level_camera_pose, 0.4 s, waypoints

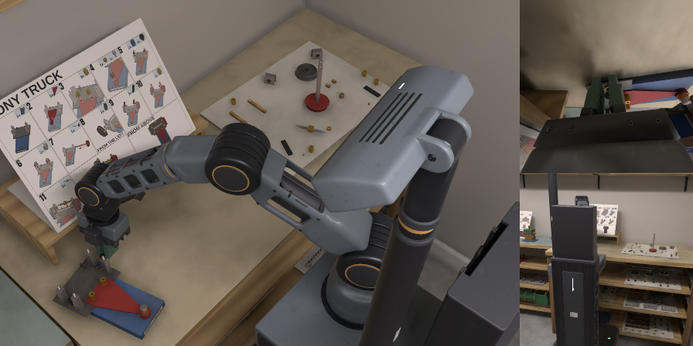R -335 1129 754, -7 99 -13, 90 0 -44, 11. Base. Camera 1186, 0 76 65, 100 0 0
R416782439493599487590500456011 B500500500

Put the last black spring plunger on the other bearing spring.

R415784437493599487590500456009
